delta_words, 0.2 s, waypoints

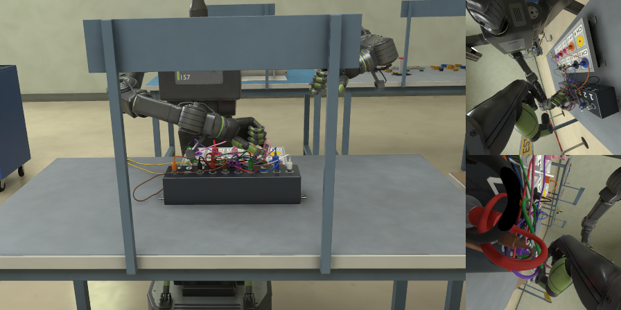R 85 391 1233, 83 44 -33, 36 1 93, 1, tips 19 34 107, 18 55 110, 7 45 62, -10 44 55, -22 42 50. L 237 259 1327, -58 49 -65, 75 0 -67, 13, tips 18 -27 106, 17 -67 108, 6 -43 74, -10 -40 66, -22 -39 59. Base. Camera 530, -1 31 95, 100 2 0

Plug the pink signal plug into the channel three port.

R down 17 near 1 tipaway 0 close 1t501516491i504482488m500501499r500500500l500500500 L right 0 tipaway 0 close 1t500500500i500499500m500500499r500500500l500500500 B500500500
